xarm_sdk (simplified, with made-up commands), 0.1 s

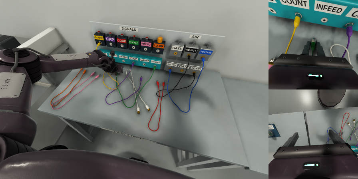R 343 -383 381, 0 0 -100, 0 100 0, 110. L 699 285 19, 64 5 -77, 8 -100 0, 23. Base. Head 14 52. Camera 128 18 583, 60 15 -79, 24 -97 0
right.set_servo_cartesian([343.4, -383.5, 381.3, 179.9, -0.1, -180.0])
right.set_gripper_position(850)
left.set_servo_cartesian([698.8, 285.3, 18.8, 179.8, -40.0, 4.9])
left.set_gripper_position(179)
base.move(0.0, 0.0, 0.0)
head.move(14.0, 51.9)

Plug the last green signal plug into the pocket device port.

right.set_servo_cartesian([343.5, -383.5, 381.2, 179.9, -0.1, -180.0])
left.set_servo_cartesian([701.2, 285.6, 15.9, 179.8, -40.0, 4.8])
base.move(-0.2, 0.0, 0.0)
head.move(13.9, 51.9)
